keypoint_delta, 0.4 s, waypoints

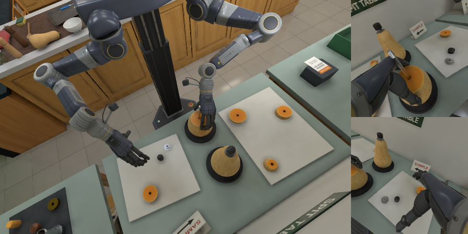R -250 648 234, 29 93 22, 60 0 -80, 96, tips 15 -31 112, 21 123 113, 4 124 114, -13 125 110, -29 118 91. L 15 743 394, -30 94 -13, -26 5 97, 96, tips 15 15 121, 21 -103 125, 3 -109 124, -13 -109 120, -28 -106 101. Base. Camera 866, -12 87 48, 99 14 0

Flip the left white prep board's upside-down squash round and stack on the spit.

R500500500t500499499i500500500m500500500r500500500l499502497 L514478504t500502500i500492496m500499499r500498499l500496497 B500500500
